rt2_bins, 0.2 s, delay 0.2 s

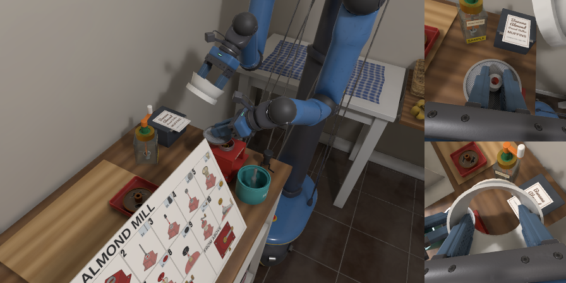R 470 62 1088, 63 12 -77, 19 -98 0, 70. L 479 172 1002, 49 -63 -60, -79 -61 0, 21. Base. Camera 893 827 1628, -39 -64 -66, -88 47 6

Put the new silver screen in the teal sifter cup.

0 128 128 128 128 128 128 34 128 128 128 128 128 128 254 126 130 130
